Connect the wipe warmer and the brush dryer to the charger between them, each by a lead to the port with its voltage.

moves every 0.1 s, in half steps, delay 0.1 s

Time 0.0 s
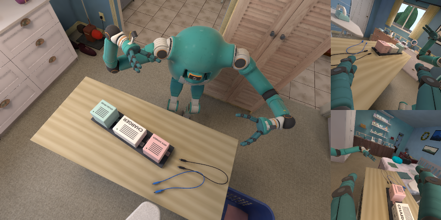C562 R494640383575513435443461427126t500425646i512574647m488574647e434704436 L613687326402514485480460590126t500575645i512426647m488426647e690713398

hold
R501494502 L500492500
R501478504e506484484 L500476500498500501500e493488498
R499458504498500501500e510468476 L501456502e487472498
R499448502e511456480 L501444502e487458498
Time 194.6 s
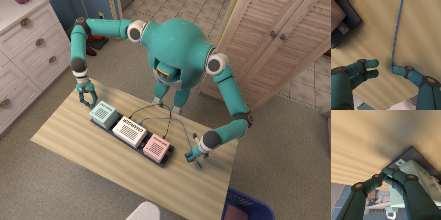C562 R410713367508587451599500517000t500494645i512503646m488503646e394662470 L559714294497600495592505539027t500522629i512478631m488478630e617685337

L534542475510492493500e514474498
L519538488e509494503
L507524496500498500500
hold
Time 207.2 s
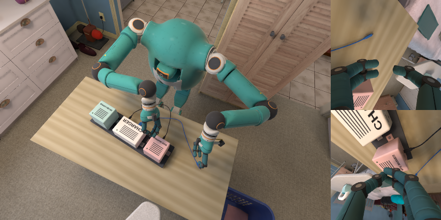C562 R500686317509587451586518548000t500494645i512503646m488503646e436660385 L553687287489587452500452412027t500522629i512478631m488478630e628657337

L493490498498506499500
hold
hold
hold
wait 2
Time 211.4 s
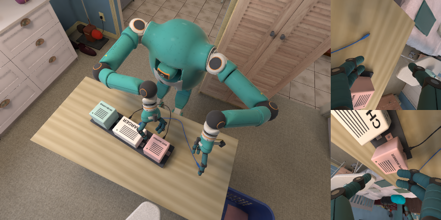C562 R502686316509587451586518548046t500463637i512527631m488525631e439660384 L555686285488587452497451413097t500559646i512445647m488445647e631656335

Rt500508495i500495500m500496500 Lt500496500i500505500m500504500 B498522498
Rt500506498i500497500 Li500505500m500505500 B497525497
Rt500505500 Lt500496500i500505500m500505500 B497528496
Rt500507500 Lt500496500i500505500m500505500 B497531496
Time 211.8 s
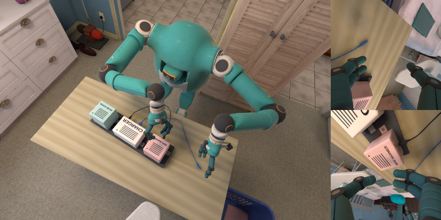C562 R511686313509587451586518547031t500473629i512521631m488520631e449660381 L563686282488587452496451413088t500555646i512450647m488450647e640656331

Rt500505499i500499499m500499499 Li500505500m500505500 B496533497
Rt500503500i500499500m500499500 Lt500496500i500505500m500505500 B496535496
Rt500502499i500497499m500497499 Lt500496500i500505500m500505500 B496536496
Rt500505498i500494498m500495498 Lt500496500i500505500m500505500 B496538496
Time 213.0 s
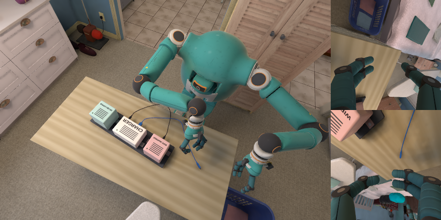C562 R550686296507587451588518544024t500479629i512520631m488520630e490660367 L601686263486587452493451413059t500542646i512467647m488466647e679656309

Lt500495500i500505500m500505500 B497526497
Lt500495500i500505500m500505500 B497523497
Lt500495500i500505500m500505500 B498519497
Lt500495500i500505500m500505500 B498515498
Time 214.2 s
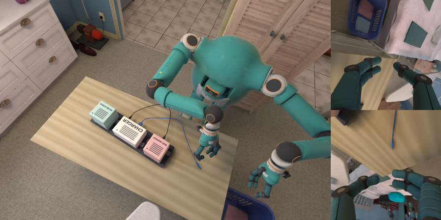C562 R562686291506587451588518543024t500479629i512520631m488520630e502660362 L613686257485587452492451413023t500523646i512483647m488483647e691656303

L500500500t500494500i500505500m500506500
Lt500494500i500506500m500506500
Lt500494500i500506500m500506500
Lt500494500i500506500m500506500
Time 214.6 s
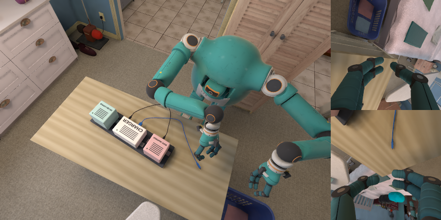C562 R562686291506587451588518543024t500479629i512520631m488520630e502660362 L613686257485587452492451413010t500516646i512489647m488489647e691656303

Lt500494500i500506500m500506500
Lt500494500
R499508502502500499500 L492504502502502499500t500494500
R497520505504500501500 L480510504504504499500t500498499i500502499m500502499
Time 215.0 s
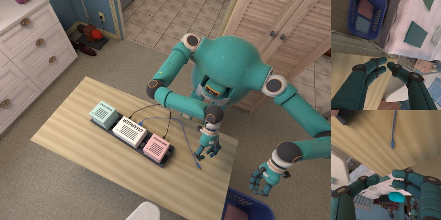C562 R562687291506587451588518543024t500479629i512520631m488520630e502660362 L613686257485587452492451413000t500509646i512495647m488495647e690657303

R496538507513500502500 L468516505510510499500t500494497i500505498m500505498
R494554508524500503500 L462520507518516499500t500491496i500507497m500507497
R494566508533500505500 L461522508524522497500t500486493i500511495m500511495
R494572508537500504500 L459522508527524498500t500491496i500507497m500507497
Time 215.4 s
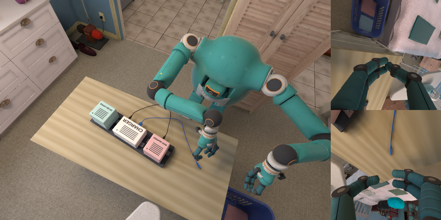C562 R561696293505592462588514545024t500479629i512520631m488520630e505663361 L606690259483591463483460410000t500505645i512498646m488498646e683661299

R495574506537500504500 L459522508527526500500t500499499i500501499m500501499
R496576501537500505500 L459522508525528501500t500501500
R503572495533500505500 L459522508524528503500t500499500
R505566490528500504500 L461522510525526505500i500501500m500501500
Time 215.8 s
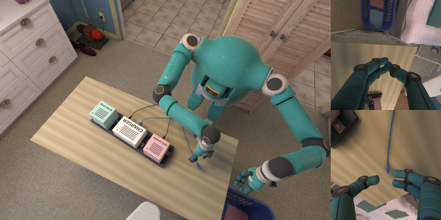C562 R560712294501599489588504548024t500479629i512520631m488520630e515667357 L597695261478596486464478409000t500506645i512497646m488497646e674665296

R505552490518500503500 L461522510525526505500
R505536490 L459522508525526507500
R502520493 L459522510524526510500t500499499
L462524512524526510500
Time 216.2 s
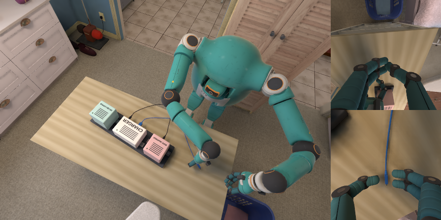C562 R562722292500600500588500548024t500479629i512520631m488520630e522669355 L588700264473596509447493415000t500506645i512497646m488497646e664669293

L462524512522526510500
L462526512522524512500
L462526512523524514500
L462524512524524516500
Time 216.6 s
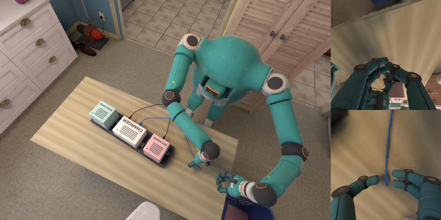C562 R562723292500600500588500548024t500479629i512520631m488520630e521669355 L579705267469590532432502427000t500506645i512497646m488497646e653673293

L460526514522524518500
L463526515522522518500
L466526519522522518500
L467528521520522519500
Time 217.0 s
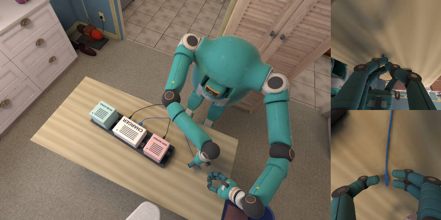C562 R561723292500600500588500548024t500479629i512520631m488520630e521669355 L571710271465578552420504440000t500506645i512497646m488497646e641676294

L466532527518518519500
L468530531515514516500
L478526530510508512500
L487520527504504505500
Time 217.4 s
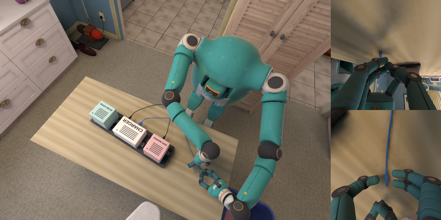C562 R561723292500600500588500548024t500479629i512520631m488520630e521669355 L564716277463565566412500452000t500506645i512497646m488497646e633680296

L494510516
hold
L500500500
hold
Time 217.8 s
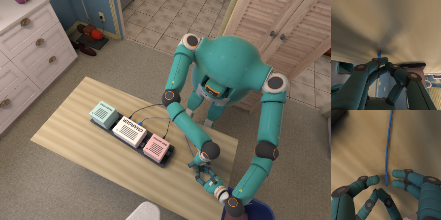C562 R561723292500600500588500548024t500479629i512520631m488520630e521669355 L563718280463564567412499452000t500506645i512497646m488497646e633682297

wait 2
R498506499
R494510495
R494516495
R497516497
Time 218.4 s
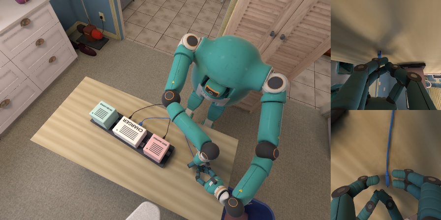C562 R561724291500600500588500548024t500479629i512520631m488520630e522669355 L563718280463564567412500452000t500506645i512497646m488497646e634682297

R499516498
R500512500
R496506499
R493498496
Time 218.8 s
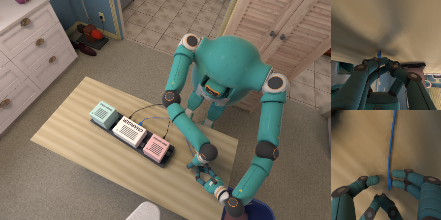C562 R560727291500600500588500548024t500479629i512520631m488520630e522671355 L563718280463564567412500452000t500506645i512497646m488497646e634682297

R492496494
R493496496
R493496496
R490498495
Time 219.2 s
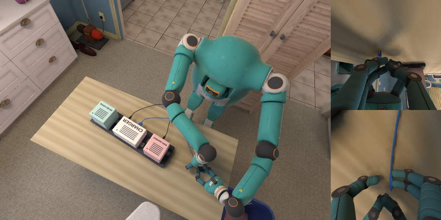C562 R559727290500600500588500548024t500479629i512520631m488520631e522670355 L563718280463564567412499452000t500506645i512497646m488497646e634682297

R490500495 L499502504
R490502495 L498504509
R495504497 L499504511
R498506499 L500504508
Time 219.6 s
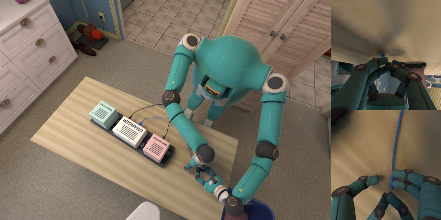C562 R557727289500600500588500548024t500479629i512520631m488520631e521670355 L563719281463564567412500452000t500506645i512497646m488497646e635683297

R500506500 L500504506
hold
hold
hold
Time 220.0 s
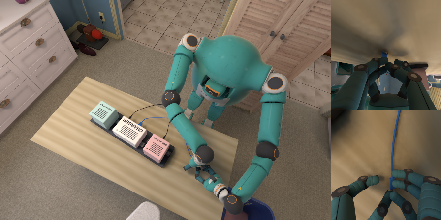C562 R557728289500600500588500548024t500479629i512520631m488520631e521670355 L563720282463564567412499452000t500506645i512497646m488497646e635684297

hold
R499502498
R499504498
R498504501
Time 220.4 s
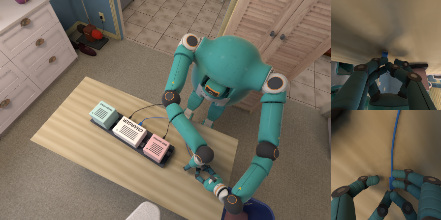C562 R557728289500600500588500548024t500479629i512520631m488520631e522670355 L563720282463564567412500452000t500506645i512497646m488497646e635684297

R498504501
hold
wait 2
L500504500
L499508502
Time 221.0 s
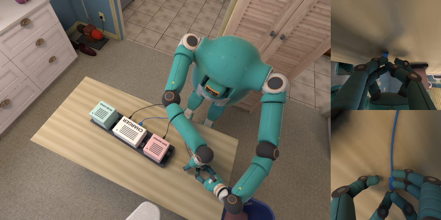C562 R556728289500600500588500548024t500479629i512520631m488520630e522670355 L563720282463564567412499452000t500506645i512497646m488497646e635684297

Rm500501501 L499510502
L498510501
R502498499m500501502
R508496500499500502500
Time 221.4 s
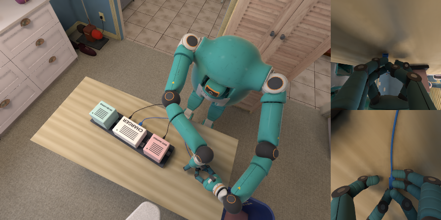C562 R556728289500600500588500548024t500479629i512520631m488520630e522670355 L562721282463564567412499452000t500506645i512497646m488497646e635685298

R516496499497500505500
R520500498496500507500
R516506497
R508512498499500502500m500499499
